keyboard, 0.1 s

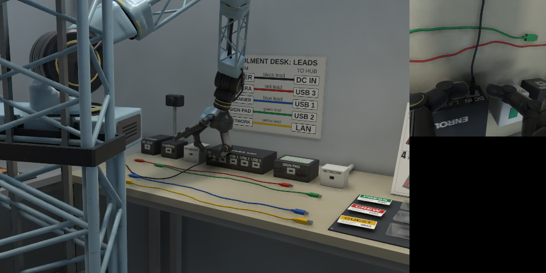R 16 365 1547, -26 96 14, -81 -29 52, 27, tips 0 -27 158, 30 124 157, 0 24 161, -30 124 157. Camera 419, 0 19 98, 100 -2 0

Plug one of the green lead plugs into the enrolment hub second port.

> d3 r7 s7 q4 l1
